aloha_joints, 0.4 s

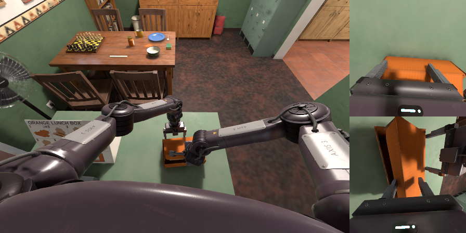R joints 73 18 -123 104 -45 -48 64, 386 -29 146, 41 8 -91, 89 20 42, 57. L joints 60 3 -96 38 -66 -8 137, 496 57 76, -11 -2 -99, 21 -98 0, 110. Torso joints 931. Base. Camera 128 9 850, 56 7 -83, 13 -99 0
[1.039, 0.051, -1.680, 0.668, -1.144, -0.140, 2.390, 1.00, 1.280, 0.321, -2.148, 1.823, -0.781, -0.830, 1.119, 0.52, 0.931, 0.000, 0.000, 0.000]

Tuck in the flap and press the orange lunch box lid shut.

[1.038, 0.048, -1.682, 0.664, -1.147, -0.136, 2.383, 1.00, 1.257, 0.308, -2.144, 1.761, -0.777, -0.761, 1.091, 0.51, 0.931, 0.000, 0.000, 0.000]
